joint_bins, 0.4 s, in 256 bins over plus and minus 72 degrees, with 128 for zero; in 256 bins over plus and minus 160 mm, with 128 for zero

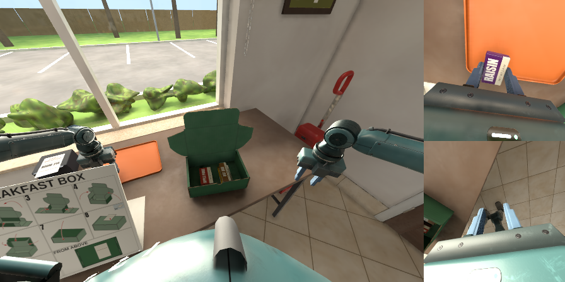R joints 80 64 -91 109 83 -82 65, 423 -301 132, 0 1 -100, -33 -94 -1, 40. L joints 90 69 -118 81 95 -63 35, 443 483 57, 0 0 -100, 41 -91 0, 45. Torso joints 415. Base. Head 5 42. Camera 112 7 570, 74 6 -67, 8 -100 0

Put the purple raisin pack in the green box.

128 128 128 128 128 127 128 93 140 118 125 147 124 122 155 84 126 128 128 128 128 128
